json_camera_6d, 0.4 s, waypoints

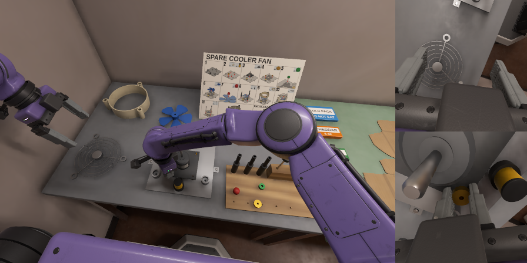R -114 153 683, 0 59 81, 54 68 -50, 24. L -348 -9 512, 38 54 75, 3 80 -59, 94. Base. Head 8 54. Camera 682, 0 -59 -81
{"right": {"position": [-0.114, 0.153, 0.683], "rotation": [0.844, -0.434, 0.315, 0.536, 0.683, -0.496], "gripper": 0.024}, "left": {"position": [-0.348, -0.009, 0.512], "rotation": [0.926, -0.248, -0.284, 0.034, 0.805, -0.593], "gripper": 0.094}, "base": [0.000, 0.000, 0.000], "head": [0.134, 0.942]}

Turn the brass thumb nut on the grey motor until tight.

{"right": {"position": [-0.113, 0.152, 0.684], "rotation": [0.266, -0.780, 0.566, 0.964, 0.215, -0.156], "gripper": 0.036}, "left": {"position": [-0.348, -0.009, 0.512], "rotation": [0.926, -0.248, -0.283, 0.034, 0.805, -0.593], "gripper": 0.094}, "base": [0.000, 0.000, 0.000], "head": [0.134, 0.942]}
